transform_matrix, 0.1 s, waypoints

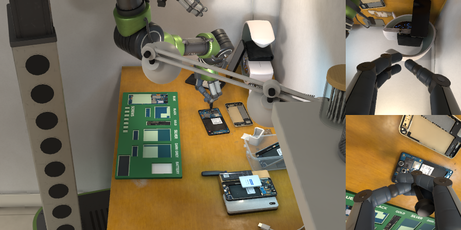R 414 -10 46, 6 -13 -99, 38 -91 15, 0, tips 0 4 125, 12 -2 128, -12 3 128. L 438 165 302, 71 -29 -64, 35 94 -4, 4, tips 0 11 146, 12 -10 147, -12 -10 147. Base. Camera -116 -1398 1054, 23 78 -58, 96 -28 0
right matrix: 0.922 0.381 0.065 0.414 0.386 -0.913 -0.134 -0.010 0.008 0.149 -0.989 0.046; gripper: 0.000; thumb: 0.000 0.004 0.125; index: 0.012 -0.002 0.128; middle: -0.012 0.003 0.128
left matrix: -0.607 0.352 0.712 0.438 0.198 0.935 -0.293 0.165 -0.769 -0.036 -0.638 0.302; gripper: 0.004; thumb: 0.000 0.011 0.146; index: 0.012 -0.010 0.147; middle: -0.012 -0.010 0.147
base: 0.000 0.000 0.000

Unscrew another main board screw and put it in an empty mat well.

right matrix: 0.474 0.872 0.125 0.405 0.881 -0.469 -0.064 -0.016 0.003 0.141 -0.990 0.045; thumb: 0.000 0.018 0.112; index: 0.012 -0.017 0.119; middle: -0.012 -0.009 0.120
left matrix: -0.607 0.352 0.712 0.438 0.199 0.935 -0.293 0.165 -0.769 -0.036 -0.638 0.303; gripper: 0.005; thumb: 0.000 0.012 0.146; index: 0.012 -0.011 0.147; middle: -0.012 -0.010 0.146
